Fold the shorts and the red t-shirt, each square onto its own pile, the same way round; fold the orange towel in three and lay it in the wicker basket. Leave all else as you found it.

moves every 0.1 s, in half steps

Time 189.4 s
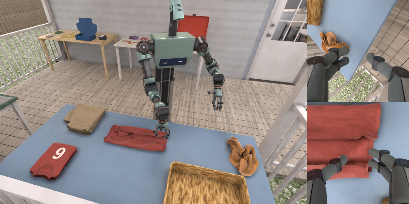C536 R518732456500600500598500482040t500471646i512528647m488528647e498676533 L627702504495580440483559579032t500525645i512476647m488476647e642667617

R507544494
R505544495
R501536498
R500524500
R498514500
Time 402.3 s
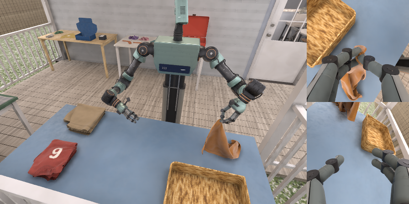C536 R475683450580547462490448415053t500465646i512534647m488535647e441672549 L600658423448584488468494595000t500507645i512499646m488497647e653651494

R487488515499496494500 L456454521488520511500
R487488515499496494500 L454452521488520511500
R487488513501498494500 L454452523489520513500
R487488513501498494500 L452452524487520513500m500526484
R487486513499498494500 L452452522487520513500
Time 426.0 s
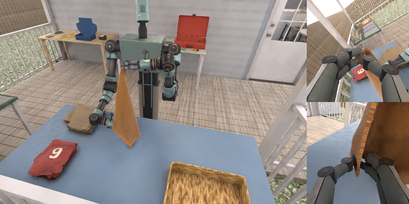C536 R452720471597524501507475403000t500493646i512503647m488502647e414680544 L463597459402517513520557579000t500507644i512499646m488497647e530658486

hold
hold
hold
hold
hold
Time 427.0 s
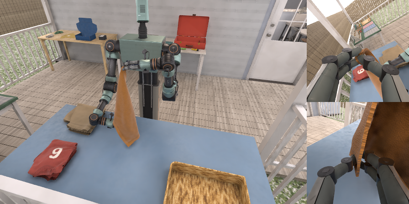C536 R452720471597524501507475403000t500493646i512503647m488502647e414680544 L463597459402517513520557579000t500507644i512499646m488497647e530658486

hold
hold
hold
hold
hold
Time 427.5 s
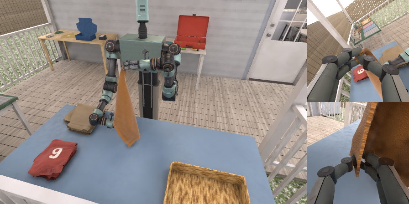C536 R452720471597524501507475403000t500493646i512503647m488502647e414680544 L463597459402517513520557579000t500507644i512499646m488497647e530658486

hold
hold
hold
hold
hold
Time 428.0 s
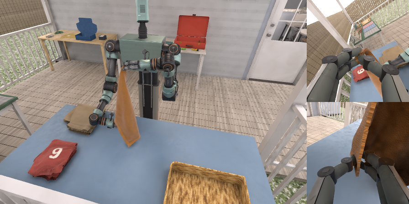C536 R452720471597524501507475403000t500493646i512503647m488502647e414680544 L463597459402517513520557579000t500507644i512499646m488497647e530658486

hold
hold
hold
hold
hold
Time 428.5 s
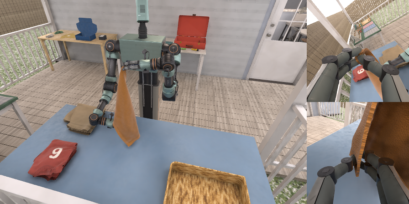C536 R452720471597524501507475403000t500493646i512503647m488502647e414680544 L463597459402517513520557579000t500507644i512499646m488497647e530658486

hold
hold
hold
hold
R495492505497500503500 L512500491508492500500
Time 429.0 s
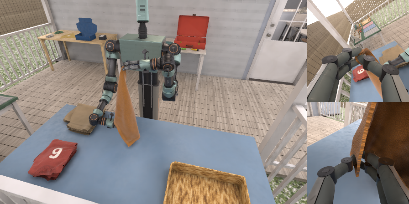C536 R452720471597524501507475403000t500493646i512503647m488502647e414680544 L463597459402517513520557579000t500507644i512499646m488497647e530658486

R488484509496502507500 L526500478518484500500
R484480510494502510500 L532502472522482499500
R486480510492502508500 L530502472520482499500
R483478508494502508500m500473484 L530504470522480499500
R481478507494502508500 L528506471522480499500
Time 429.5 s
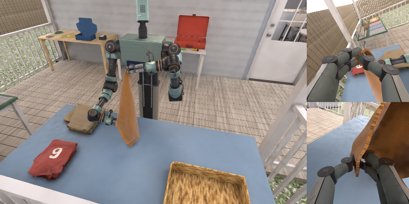C536 R448715473595531498508470405000t500493646i512503647m488502647e412682550 L471598451401517500507542591000t500507644i512499646m488498647e542658486

R479476507494502508500 L527506473522482499500
R479476507492502510500 L527506473521482501500
R477474506492502510500 L528506473521480501500
R478476503494502510500 L528506473521480501500
R476474504492504510500 L527506473523482501500
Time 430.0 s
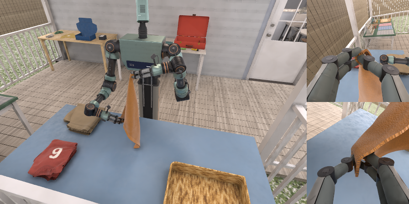C536 R443710474592539494509465407000t500493646i512503647m488502647e409682554 L478600443403518487491523597000t500507644i512499646m488498646e553658487

R476472502492504510500 L526508471523482501500
R474472502492504510500 L525510474521482503500
R471472501492504510500 L525510474521480503500
R473472500492506510500 L525510474521480503500
R473470498493506512500 L525510474521482503500
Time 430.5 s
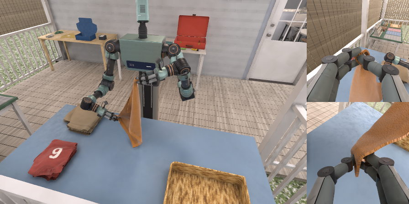C536 R436703473587547487508459409000t500493645i512503647m488502647e403682558 L485603435405520474474503597000t500507644i512499646m488499646e561657489

R470470497493506512500 L525512474521482503500
R470468495491506512500 L525512474522482505500
R470468495491506512500 L523514474522482505500
R470468495493506512500 L521514475522482505500
R470468495492508510500 L521512475522482505500
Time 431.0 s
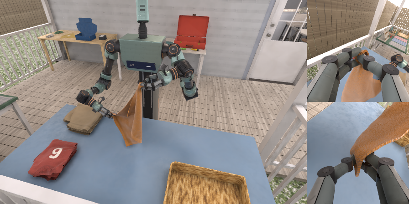C536 R428695471580556479509454412000t500493645i512503647m488502647e396680560 L491607427409522464460483590000t500506644i512499646m488499646e566657491

R470466493490508511500 L521514477520482508500
R471466490491508512500 L521514477520482508500
R471466488491508512500 L519516477520482508500
R469466489491508512500 L519516477520484508500
R468466487490508511500 L517516477520484508500
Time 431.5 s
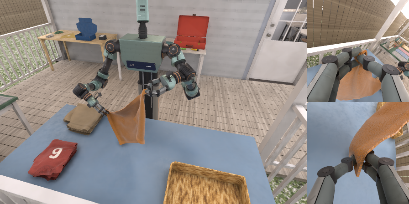C536 R420688468573561469508448415000t500493645i512503647m488502647e388677561 L496611420414524455449465579000t500506644i512499646m488499646e570657494

R470464485488510511500 L518516479520482508500
R472464484488510511500 L516518480520482508500
R472462484488510511500 L516518480521484509500
R469464483490510511500 L516518480521484509500
R471464480490512511500 L516520480519484510500
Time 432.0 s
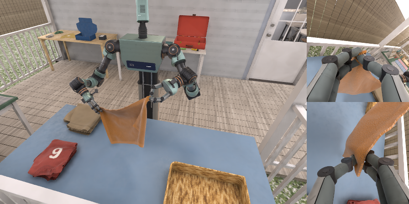C536 R411678463562565456506440420000t500493645i512503647m488502647e381673561 L501617413420527447442446561000t500506644i512499646m488499646e570658495

R472462478488512509500 L514520480519482510500
R472462476486512510500 L514520482519482512500
R472464476488512509500 L512520483519484512500
R474462475487512507500 L510520483519484512500
R473460472485512508500 L510520483519484512500
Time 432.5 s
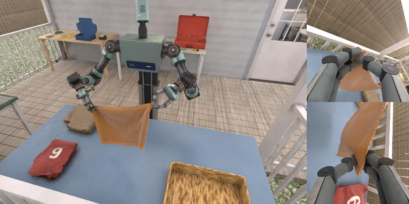C536 R403669455552564443503432427000t500493645i512503647m488502647e376669559 L504623407425529440441431541000t500506644i512499646m488500646e570660497

R472462470485512508500 L510522483519484512500
R474462467485512506500 L508524484519484512500
R476462469485512506500 L507524486520484514500
R478462466483514506500 L505524488520484514500
R479460464482514504500 L505522488520484514500
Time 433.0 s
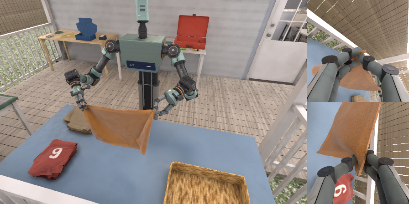C536 R396659446541558429499423437000t500493645i512503647m488502647e375667555 L506630402431531435445419519000t500506644i512499646m488500646e568662498

R479462462484514502500 L505522488520484514500
R478462460484514502500 L504524489517484512500
R480462458482514502500 L502526489517484512500
R481460455480514503500 L500526492520484514500
R483460453482514502500 L500526492520484516500
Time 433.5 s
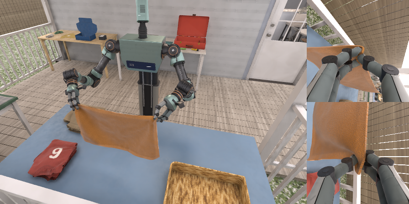C536 R391649434531546417494414450000t500494645i512503647m488501646e378667548 L507637399436535431454411497000t500506644i512499646m488500646e564665499

R484460450482514502500 L500526492518482516500
R487462454482514502500 L499524494518484514500
R493476471 L500514498511490510500
hold
hold
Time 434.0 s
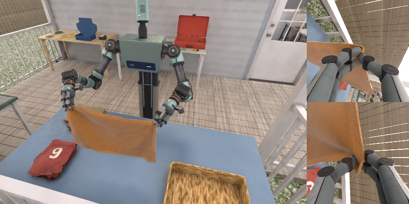C536 R388642424523537410491409460000t500494645i512503647m488501646e383667540 L507642397440537429465408482000t500506644i512499646m488500645e561667500

R501498506498500500500
hold
R500498502 L500498502
hold
hold
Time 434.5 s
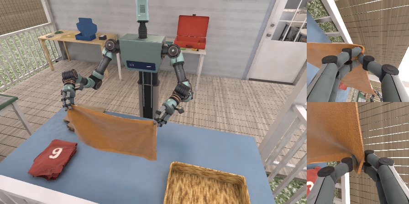C536 R388642424523537410491409461000t500494645i512503647m488501646e383667541 L507642397440536429465408483000t500506644i512499646m488500645e561667500

hold
L499496502
hold
hold
hold
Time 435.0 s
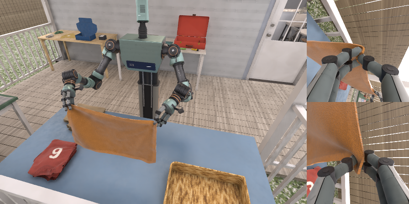C536 R388642424523537410491409461000t500494645i512503647m488501646e383667541 L506642397440536429465408483000t500506644i512499646m488500645e561667500

hold
hold
hold
hold
hold
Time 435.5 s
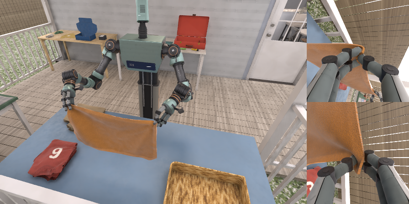C536 R388642424523537410491409461000t500494645i512503647m488501646e383667541 L506642397440536429465408483000t500506644i512499646m488500645e561667500

hold
hold
hold
hold
hold
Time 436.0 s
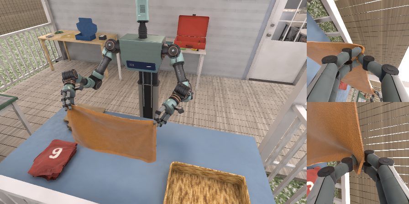C536 R388642424523537410491409461000t500494645i512503647m488501646e383667541 L506642397440536429465408483000t500506644i512499646m488500645e561667500

hold
hold
hold
hold
hold
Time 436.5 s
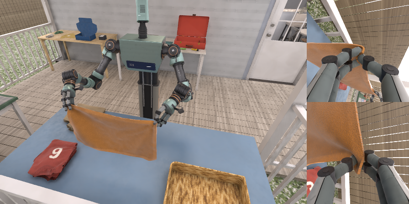C536 R388642424523537410491409461000t500494645i512503647m488501646e383667541 L506642397440536429465408483000t500506644i512499646m488500645e561667500

hold
hold
hold
hold
hold
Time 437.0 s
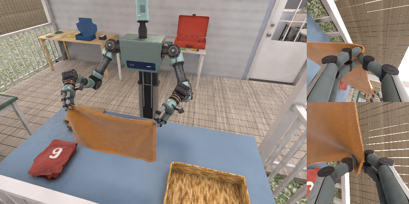C536 R388642424523537410491409461000t500494645i512503647m488501646e383667541 L506642397440536429465408483000t500506644i512499646m488500645e561667500

hold
hold
hold
hold
hold
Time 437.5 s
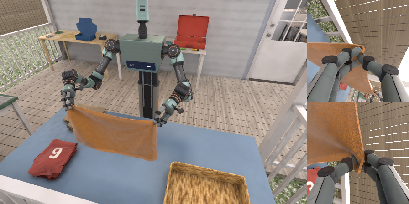C536 R388642424523537410491409461000t500494645i512503647m488501646e383667541 L506642397440536429465408483000t500506644i512499646m488500645e561667500

hold
hold
hold
hold
hold
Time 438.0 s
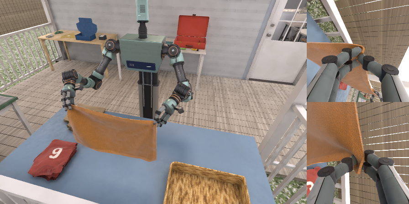C536 R388642424523537410491409461000t500494645i512503647m488501646e383667541 L506642397440536429465408483000t500506644i512499646m488500645e561667500

hold
hold
hold
hold
hold
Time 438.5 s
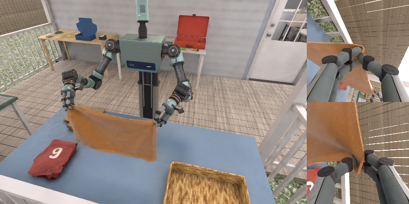C536 R388642424523537410491409461000t500494645i512503647m488501646e383667541 L506642397440536429465408483000t500506644i512499646m488500645e561667500

hold
hold
R499522494502500500500 L501520496504500499500
R499548486504500499500 L500542490
R499562486506500499500 L498552484504500499500
R501560494506502499500 L499552486506500499500
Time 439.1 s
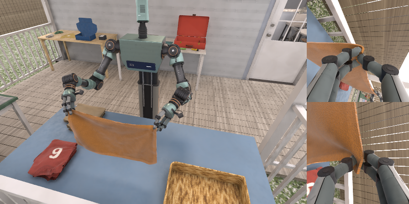C536 R387650422523539411491410458000t500494645i512503647m488501646e386669541 L506649395440538430464409481000t500506644i512499646m488500645e559669501

R504558509506502499500 L501550498506500499500
R509556522506502499500 L507552511506500499500
R511554530506502499500 L508550519506502499500
R512552532506502499500 L509550520506502499500
R513550538506502499500 L509550522506502499500
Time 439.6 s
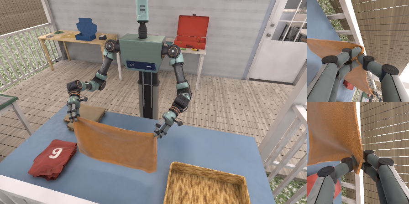C536 R389666426522544413489412453000t500494645i512503647m488501646e389674548 L507663396440543432462410476000t500506644i512499646m488500645e560672506

R514542544506504499500 L510546526506502499500
R516538550506504499500 L512540534506502499500
R516538552506502499500 L514538540506504499500
R516538552505502497500 L514536540506504499500
R516538550505502497500 L513538538508502498500
